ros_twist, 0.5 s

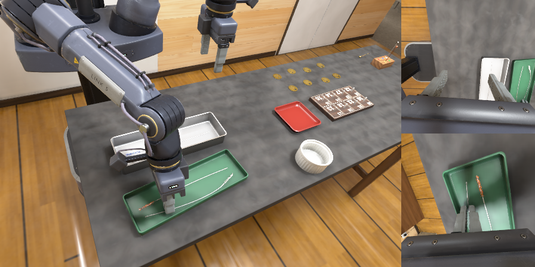R 723 14 20, 31 -3 -95, -94 10 -32, 4. L 451 242 191, 0 0 -100, 100 -8 0, 80. Camera 952 -94 551, -55 38 -74, 45 88 12

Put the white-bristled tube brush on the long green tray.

right_twist: {linear: {x: -0.005, y: -0.003, z: 0.066}, angular: {x: 0.00, y: 0.00, z: 0.00}}
right_gripper: {position: 0.019}
left_twist: {linear: {x: 0.000, y: 0.000, z: 0.000}, angular: {x: 0.00, y: 0.00, z: 0.00}}
left_gripper: {position: 0.080}
